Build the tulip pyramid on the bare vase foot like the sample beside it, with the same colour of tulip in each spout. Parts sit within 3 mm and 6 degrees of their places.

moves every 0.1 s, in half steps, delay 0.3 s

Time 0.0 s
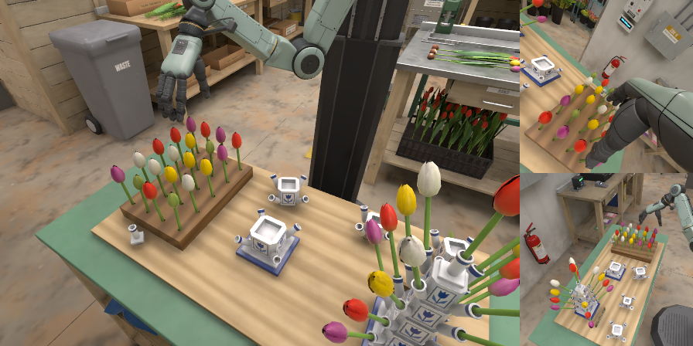C541 R454590426500600500459500409115t519487648i527625649m505626650r484626645e534577470

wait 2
Ri501500500m501500500r500488501
Ri502500500m502500500r500451492
Ri503500500m502500500r502430465
Rm502500500r503440438
Rr504471444
hold
Rr500500491
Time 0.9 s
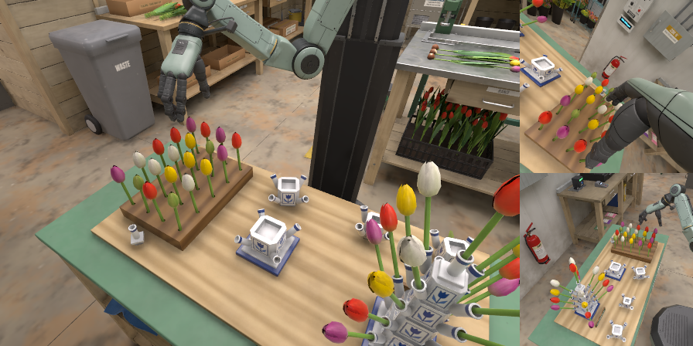C541 R454590426500600500459500409115t519487648i529625649m507626650r483577636e534577470

Ri500499500r500500498
R506500498t500504501i500494501m500496500
R512502495500498500500t500507501i500491501m500493500
R528510487500496500500t500510501i500489500m500490500
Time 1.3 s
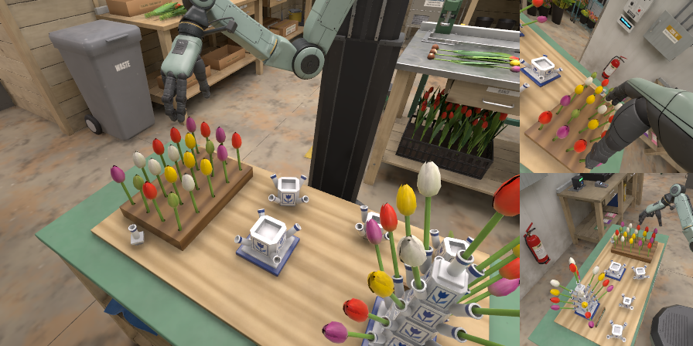C541 R454590426500600500459500409115t519487647i530625649m508626650r487548581e534577470

R546520477500496500500t500510500i500489500m500489500
R565532469498494501500t500510500i500490500m500489500
R580540462498492501500t500510500i501495500m500489500
R588544459498490501500t500505500i500496500m500495500
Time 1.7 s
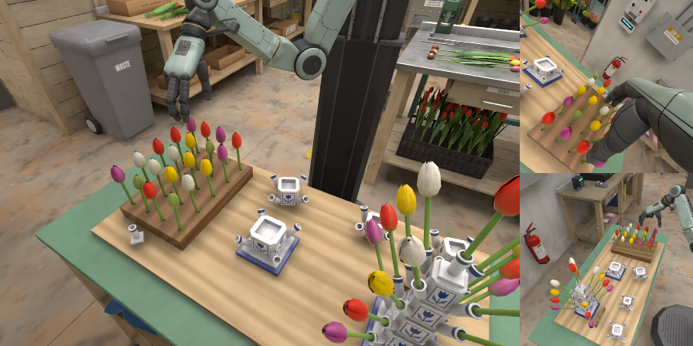C541 R457591425500600500460500408104t520494649i530615650m508619650r487548580e536578470

R589544458498488501500t500505500i500497500m500495500
R589544458497482503500t500504500m500498500r500500499
R588544456497474503500t500513500i500494500m500494499r500500497
R588548456497472500500t500501500i501500500m500499500r499500500
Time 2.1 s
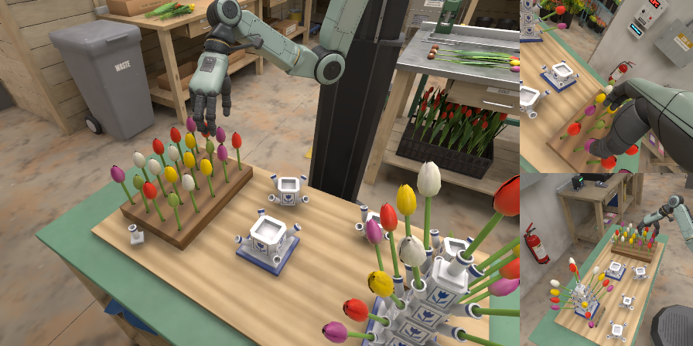C541 R473599417499600499466499406081t520506649i531606650m508606650r487548580e552582471

R587552457500476497500i500501500r500500501
R583556460500482497500
R582560464500490497500
R577558468500496497500
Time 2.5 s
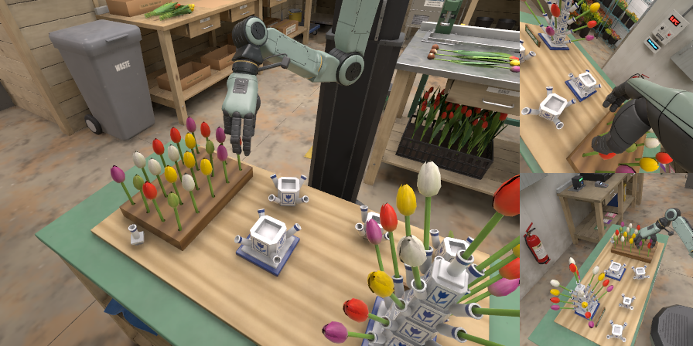C541 R493609407497600498482498402068t520514649i531601650m508602649r487548578e566584475

R568550473502498499500
R549538481500498497500
R528526487499498498500
R512514493499498498500
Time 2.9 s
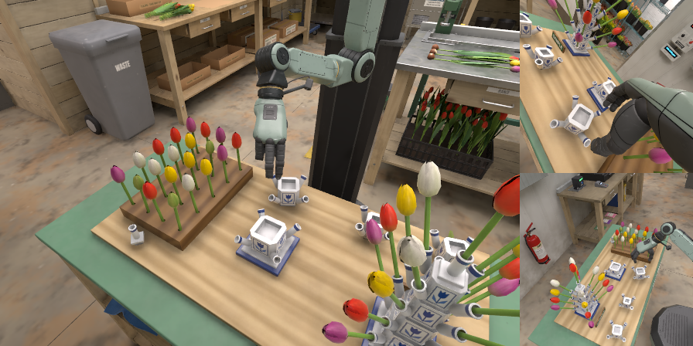C541 R511622399499600499491499400075t520509649i530603650m508603650r487548580e576585480

R505506496
hold
hold
hold
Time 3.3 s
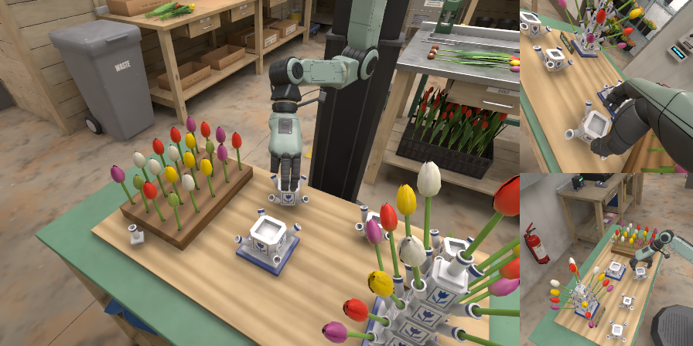C541 R519628396500600500493500400075t520509649i530603650m508603650r487548580e579584483

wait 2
R500508500
R500520500t500502500i500499500m500498500
R499532498t500501500i500501500m501500500
R499538498t500505500i500498500m500498500r500500499
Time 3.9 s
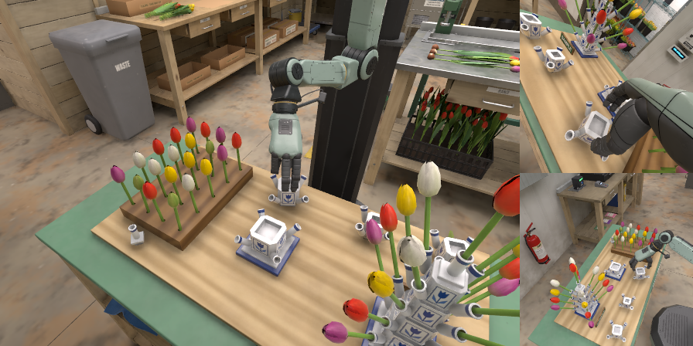C541 R519628396500600500493500400075t520509649i530603650m508603650r487548580e579584483

R499536498t500501500i500499500r499500500
R500532500i500501500m500499500
R500524500t500507500i500497500m500496500r500500499
R500516500t500501500i500499500m500499500r501500500
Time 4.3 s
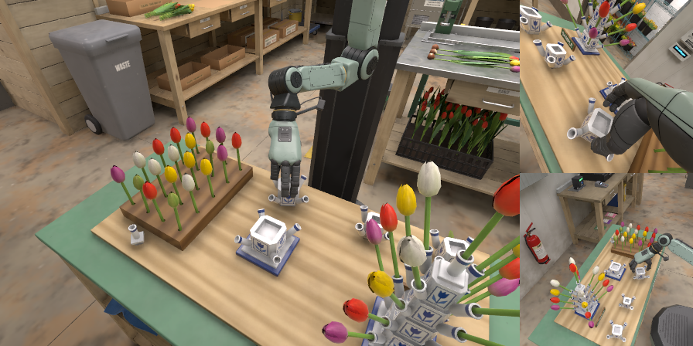C541 R519635396500600500493500400074t520510649i530603650m508602650r487548580e579584484

R500508500t500502500i500499500m500499500
Rt500497500i500499500r500500501
hold
Rt500501500m500498500
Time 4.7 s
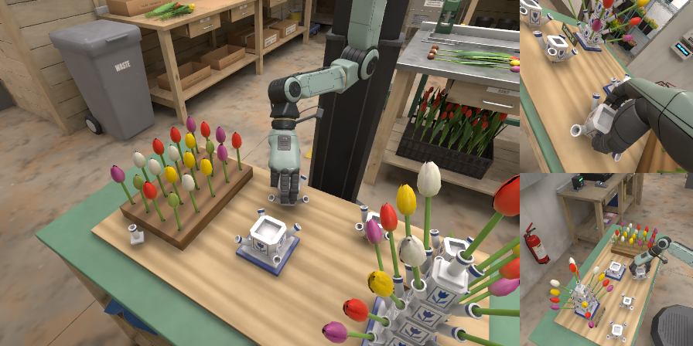C541 R519640395500600500493500400066t520515649i530601650m508599650r487548579e579584484

Rt500505500i500496500m500495500
Ri500495500m500495500
Rt500504500m500495500
Rt500499500i500495500m500495500
Ri500495500m500499500
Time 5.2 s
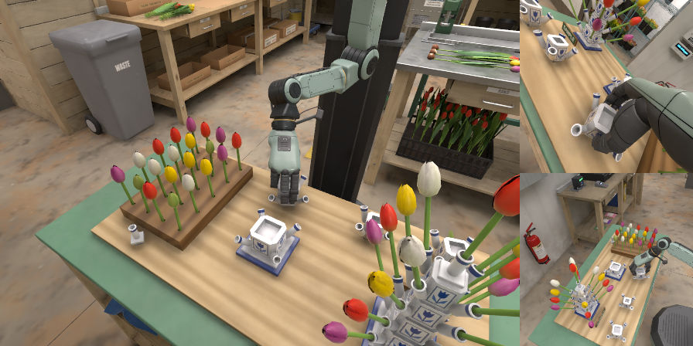C541 R519640395500600500493500400063t520516649i530598650m508597650r487548580e580584484

Ri500495500
Rt500501500i500499500m500499500
Rt500508499i500497499m500496499r500500498
Rt501515498i500494499m500492498r500500496
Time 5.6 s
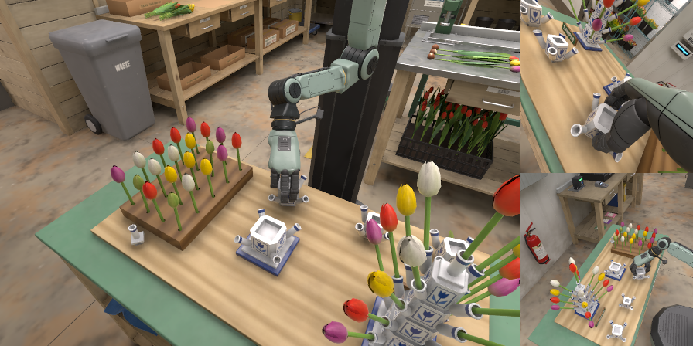C541 R519640395500600500493500400059t520515649i530593650m508594650r487548580e580584484

Rt501519498i499491499m500491498
R500500500r500500496
Rt501519498i499490499m500490498r500500497
Rr500500497
Rr500501497
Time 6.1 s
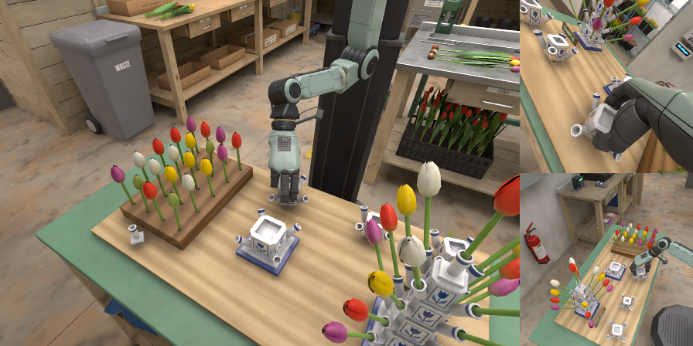C541 R519640395500600500493500400055t520518648i531592650m508592650r487548577e580584484

hold
Rr500501497
hold
Rr500501497
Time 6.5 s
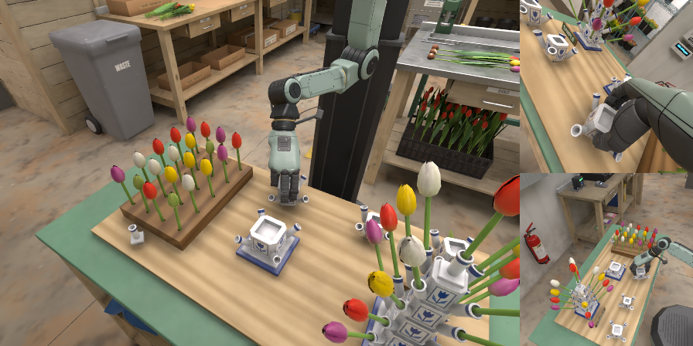C541 R519640395500600500493500400055t520518649i531592650m508592650r487549573e579584484

R501498502
R501490502
R499478498r500502499
R495468488500506500500
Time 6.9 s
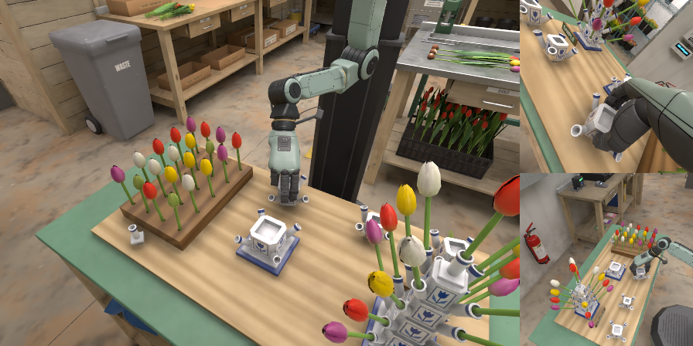C541 R519640395500600500493500400055t520518649i531592650m508592650r487550570e579584484

R491460474500514500500
R485448453497520500500
R476436437496524501500
R475432425497526503500
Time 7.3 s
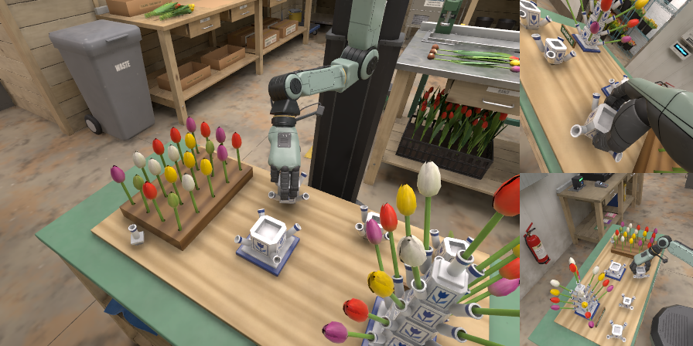C541 R519637395500600500491500400055t520518649i531591650m508592650r487552568e579584484

R471436418500528503500
R468452410503528503500
R465470407503526503500
R467490413502524499500
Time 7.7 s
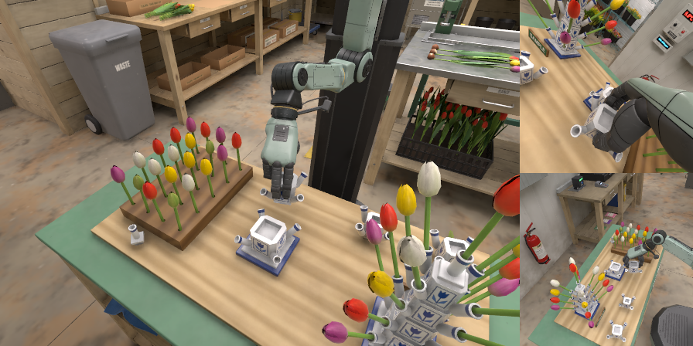C541 R514624382499600498474498403055t520518649i531591650m508592650r487552568e572585477

R470504426500520497500
R479510452499514498500
R488508476497508500500
R496504493497504500500
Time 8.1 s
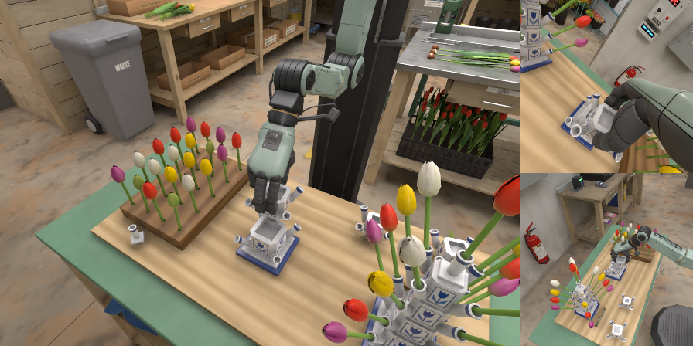C541 R507617362499600501455500411055t520518649i531591650m508592650r487552568e562583460

hold
R498500501
hold
R500500500
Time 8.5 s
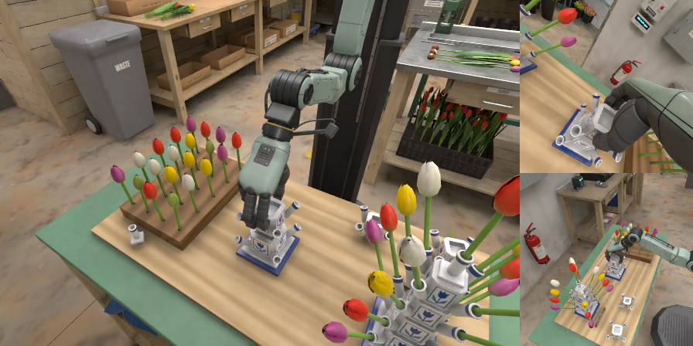C541 R504619354500600500448500415055t520518649i531591650m508592650r487552568e559581454

hold
hold
hold
R500502500502502499500
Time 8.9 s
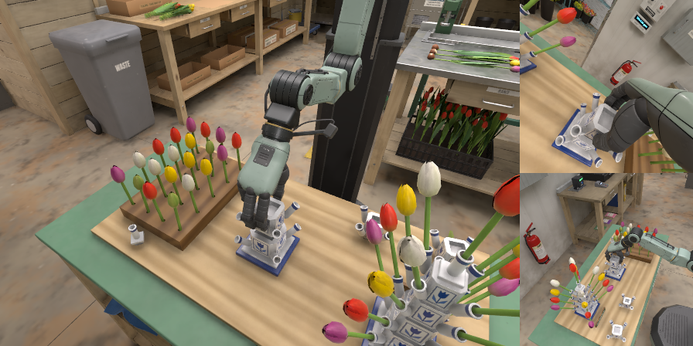C541 R504619355500600500448500415055t520518649i531591650m508592650r487552568e559581455

R500508500500502497500
R500510500
R498512501
R500512500
R500512500
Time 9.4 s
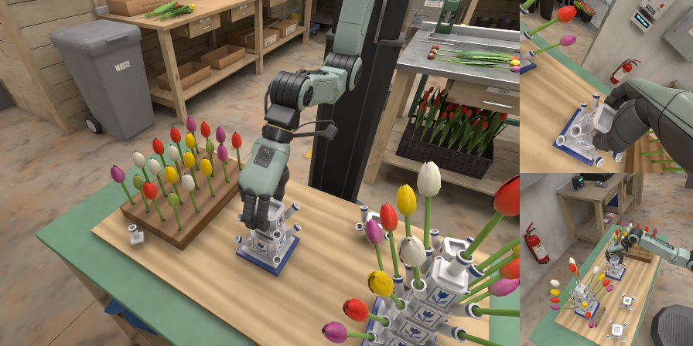C541 R504620354501600500447501415055t520518649i531591650m508592650r487552568e559581454

R500512500
R501510502
R501504502
hold
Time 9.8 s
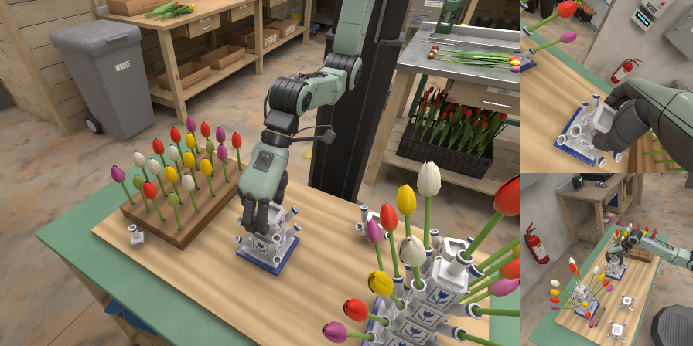C541 R504623354501600500447501415055t520518649i531591650m508592650r487552568e559581455

R500500500
hold
R500502500t501514498i500493499m499493498
Rt500505500i500498500m500498500
Rt500499500i500501500m500501500
hold
Ri500501500m500501500
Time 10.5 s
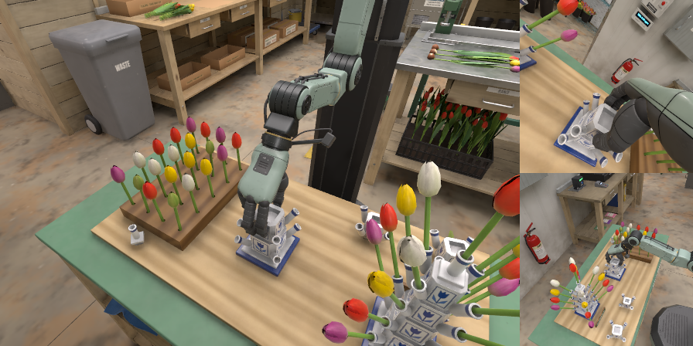C541 R504625355501600500447500415056t520517649i531592650m508592650r487552568e559581455

Rt500499500i500501500m500501500
Rt500497500i500503500m500503500
Rt500494500i500508500m500508500r500498503
Rt500494500i500508500m500508500r500497507
Rt500497500r500497508
Rr500498507
Rr500499505
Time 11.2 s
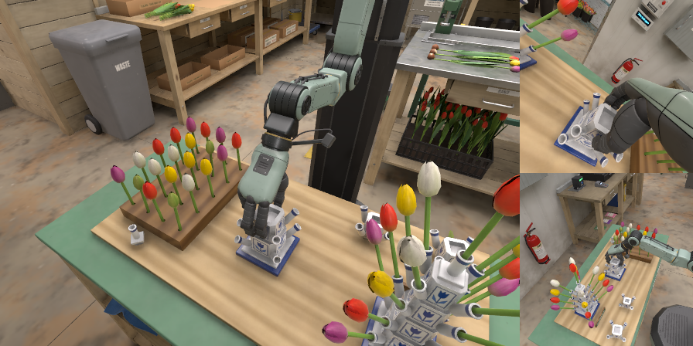C541 R504625355501600500447501415064t519513649i531596650m508596650r487552568e559581455

R500496500
R500488500t500501500r500500502
R500478500i500499500m500498500
R500470500t500502500m500499500
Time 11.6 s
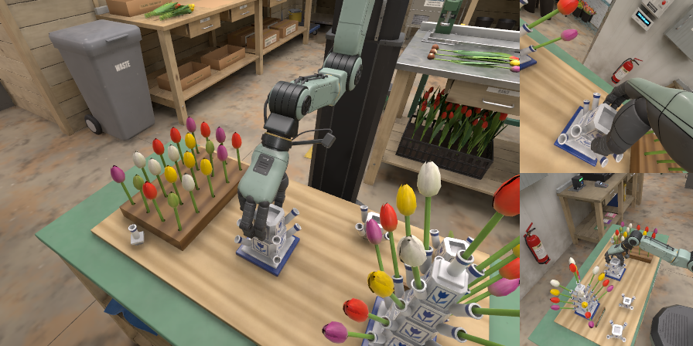C541 R504625355501600500447501415073t519510649i531602650m508602650r487548578e559581455

R503464500t500507500i500497500m500496500r500501499
R513470503500498500500t500502500i500499500m500499500r500500501
R527476504498496501500t500505500i500497500m500496500r500500499
R549478509500492503500t500498500i500500499m500501500r500500501
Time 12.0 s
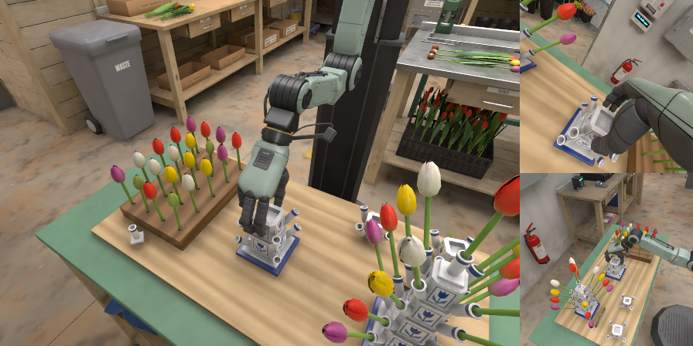C541 R504621355501600500447500415071t519511649i531601650m508601650r487548579e559581455

R571476514500492503500i500500499m500501500
R589478520500490503500i500501500
R597480524500490500500
R600484524500490500500
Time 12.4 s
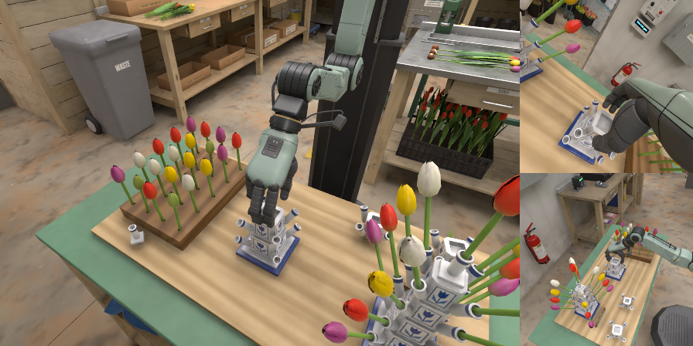C541 R510614356500600499450499413064t520515649i531598650m508598650r487548579e561582457

R599490522502492499500
R601496518502492499500
R604500513503492497500
R604506507503492497500
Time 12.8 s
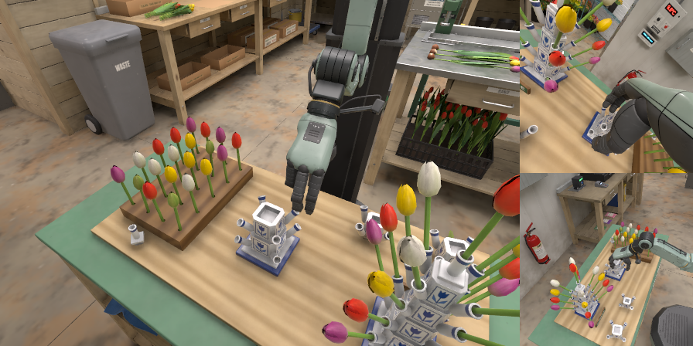C541 R530610361498600499456498410068t519513649i531600650m508600650r487549580e568584466

R604512500503494497500
R602518491503494497500
R600520483500494497500
R599524476500494497500
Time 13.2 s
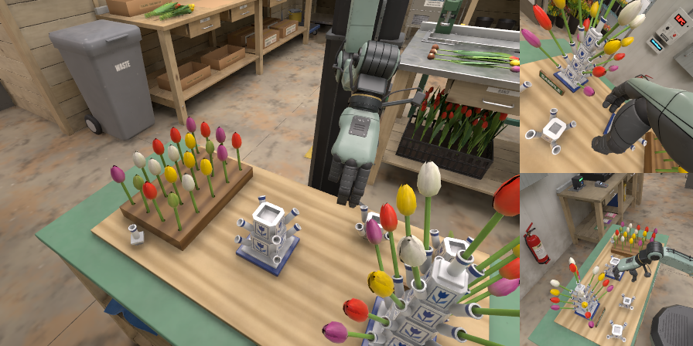C541 R553610364498600500462499408068t519513649i531600650m508600650r487549580e572585473

R597528470
R593530462500496497500
R589532458500496497500
R586534453500496497500
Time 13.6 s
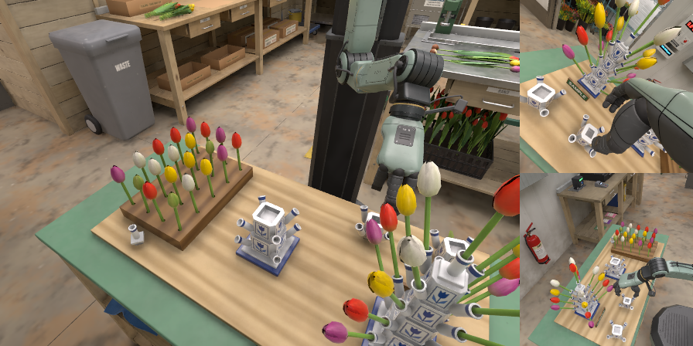C541 R575614361498600501466500406068t519513649i531600650m508600650r487549580e574584471

R581534451
R570530453499496498500
R557526459496496498500
R536520471
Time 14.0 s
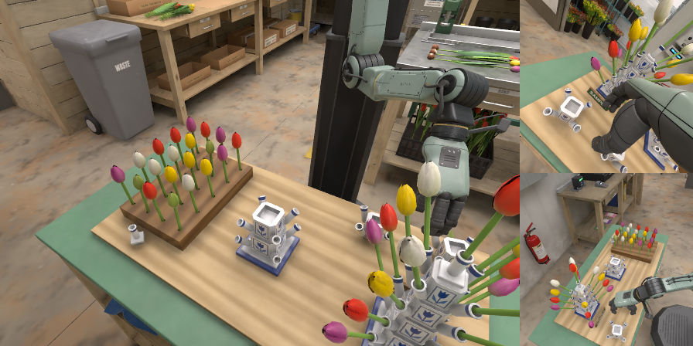C541 R595621352499600502468501405068t519513649i531600650m508600650r487549580e578583461

R517512483499498498500
R506506492
R502502496
hold
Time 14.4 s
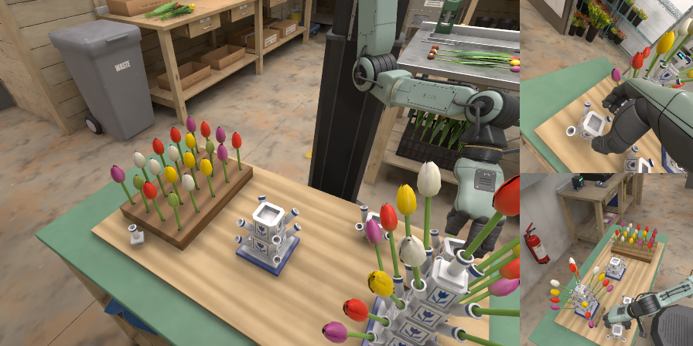C541 R608627343499600501470500405068t519513649i531600650m508600650r487549580e583581453

hold
hold
hold
hold
R500508500
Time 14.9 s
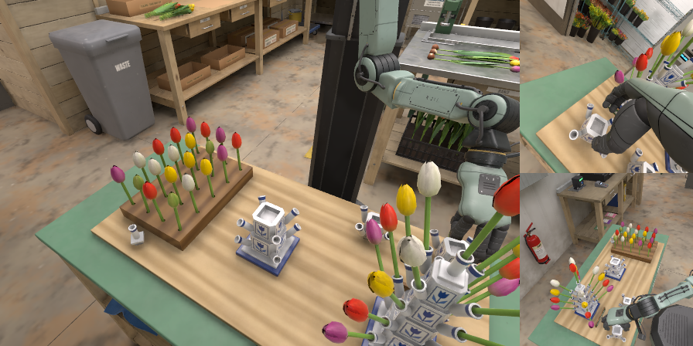C541 R609628342500600501471501404068t519513649i531600650m508600650r487549580e583581452

R500520500t500502500i500498500m500498500
R498532501t500501500i500499500m500499500
R498538501498500501500t500506500i500497500m500497500r500500499
R498536501t500501500i500499500m500499500r500499500
R500530500t500501500i500499500m500499500r500499500
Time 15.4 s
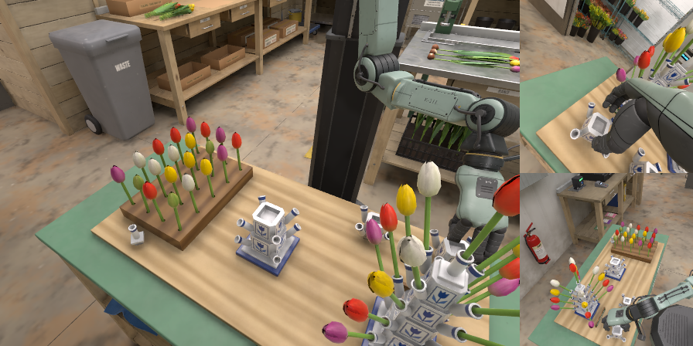C541 R609631342500600501471501404067t519513649i531599650m508599650r487549580e583581452

R500524500t500507499i500495500m500495499r500500498
R500516500t500501500i500499500m500498500r500501500
R500508500t500504500i500497500m500497500r500501500
Rt500497500i500501500m500501500
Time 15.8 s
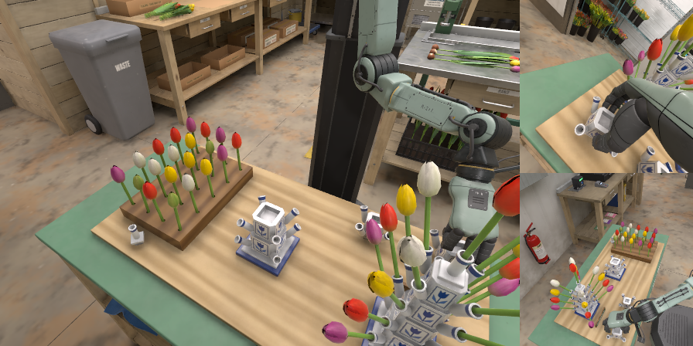C541 R609639342499600500471500404063t519516649i531597650m508597650r487548580e583581453

Rm500501500r500500501
Rt500501500i500498500m500498500
Rt500505500i500495500m500495500
hold
Rt500504500i500495500m500495500
Rt500499500i500495500m500495500
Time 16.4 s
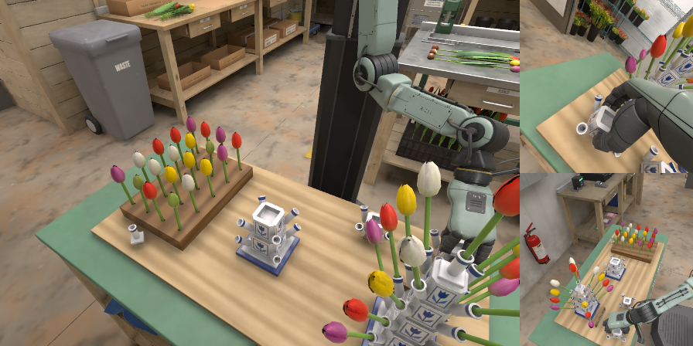C541 R609640342499600500471500404058t519518649i531595650m508595650r487549580e583581453

Rt500502500i500499500m500499500
Rt501510499i500497499m500497499r500500497
Rt501518497i499495499m500495498r500500496
Rt501519497i499492499m500493498
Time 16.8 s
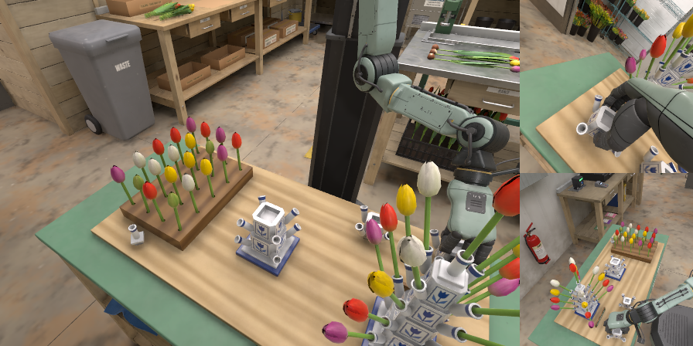C541 R609640342499600500471500404050t519520649i531589650m508589650r487549580e583581453

Rt501519497i499490499m499491498r500500497
Rt501518497r500500497
Ri499490498r500500497
Rr500500497
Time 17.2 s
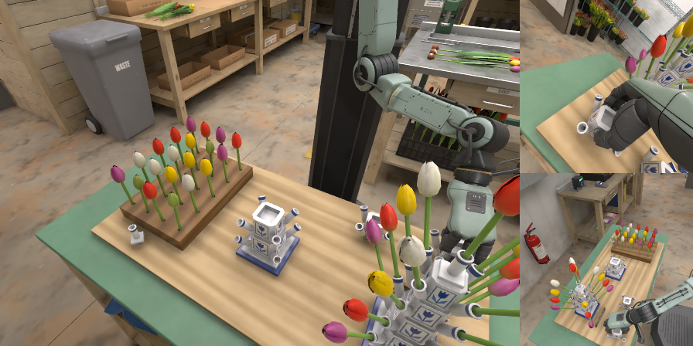C541 R609640342499600500471500404047t520523649i531589650m508589650r487549576e583581453

Rr500501497
hold
Rr500501497
hold
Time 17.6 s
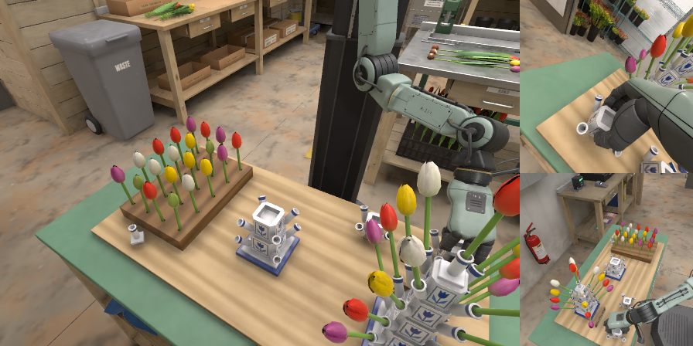C541 R609640342499600500471500404047t519523649i530588650m508589650r487549572e583581453

Rr500501497
R500490500
R498482501
R493476504
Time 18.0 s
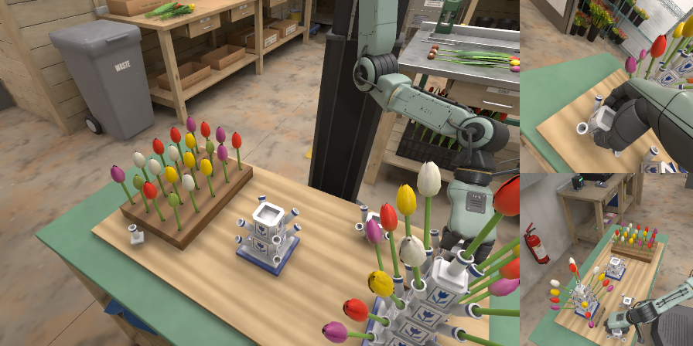C541 R609640342499600500471500404047t519523649i530588650m508589650r487550569e583581453

R483474511500502500500
R468466524500506500500
R450460536500508503500
R433454542500506503500
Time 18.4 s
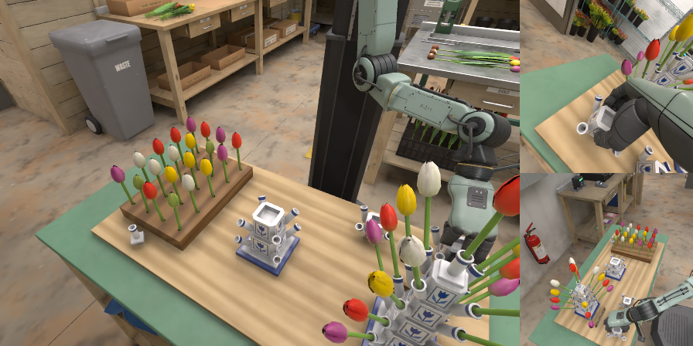C541 R608637343499600500470500405047t519523649i530589650m508589650r487551568e582581453

R422450544500506503500
R415448541500506503500
R411448540501506502500
R409452534501506502500
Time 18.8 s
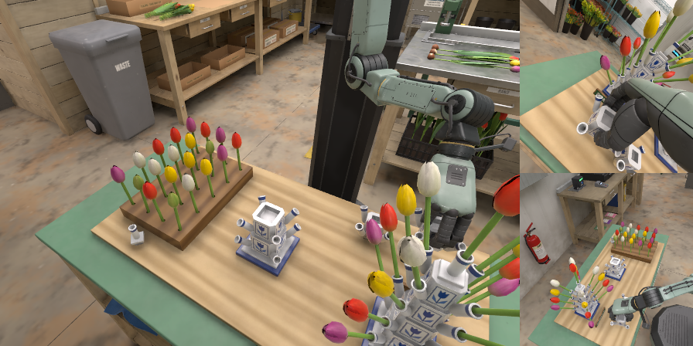C541 R596627350498600499466499406047t519523649i530589650m508589650r487551568e578583461

R406454528500506503500
R404456525
R402458519501504502500
R398462511500506500500
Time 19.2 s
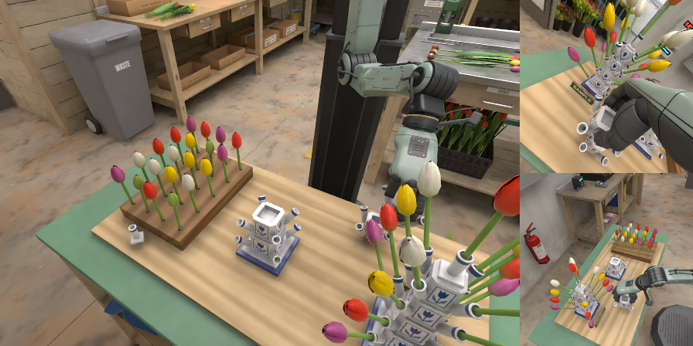C541 R576617358498600499461498408047t519523649i530588650m508589650r487551568e574584470

R396466505500506500500
R396472500
R395476496500504500500
R393482490502506499500
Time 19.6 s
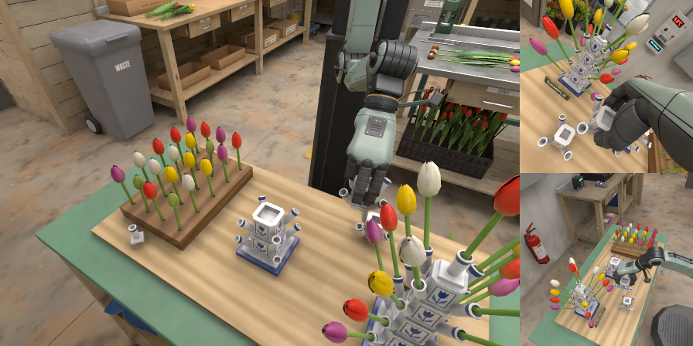C541 R554608362498600498458498409047t519523649i530588650m508589650r487551568e572584471

R395488486502506499500
R394494481500506500500
R397498479500508500500
R408504480500508500500
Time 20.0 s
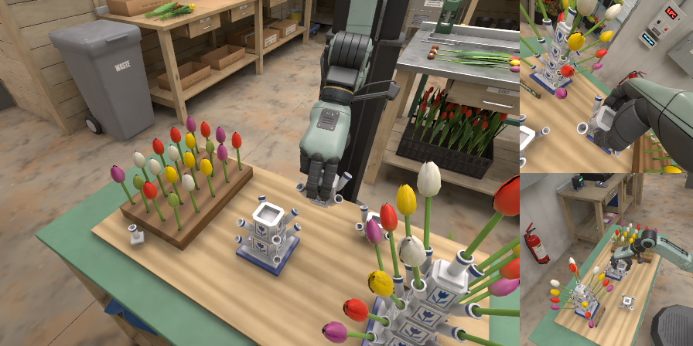C541 R531603360500600499455499410047t519523649i530588650m508589650r487551568e568584464

R426508483501508502500
R451508488501506502500
R474506493498504501500
R489504496498504501500
